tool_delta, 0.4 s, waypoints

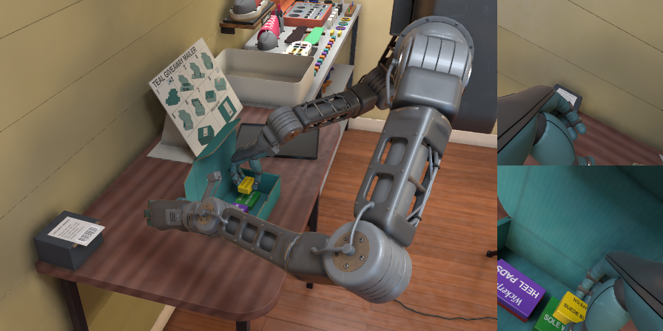R -21 834 1219, 0 100 -1, -93 1 36, 28, tips 16 23 125, 20 66 125, 4 65 125, -13 64 121. L -192 728 981, -11 50 86, 99 0 12, 31, tips 15 -24 124, 21 -70 125, 4 -70 125, -12 -70 122. Base. Camera 1741, -1 54 84, 100 2 0

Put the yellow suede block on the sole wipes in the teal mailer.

R502500534500500500486t500515497i500492498m501495498r500498499 L500500500500500500501t500500501i500500500m500500500r500501500 B500500500
